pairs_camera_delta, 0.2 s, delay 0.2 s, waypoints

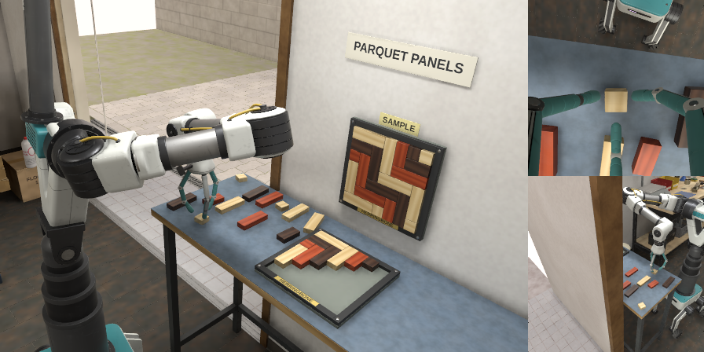R -196 108 1422, -5 89 46, -38 -44 81, 49, tips 0 -31 200, 27 15 200, -27 16 199. Base. Camera 797, 5 -89 -46

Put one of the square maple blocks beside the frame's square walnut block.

position x=-1 y=+20 z=+10 rotation rx=+0.1 ry=+0.0 rz=-0.1 grip=+1 thumb thumb_x=+0 thumb_y=-1 thumb_z=+0 index index_x=+0 index_y=+0 index_z=+0 middle middle_x=+0 middle_y=+0 middle_z=+0 | base forward=+0 left=+0 turn_left=+0.0
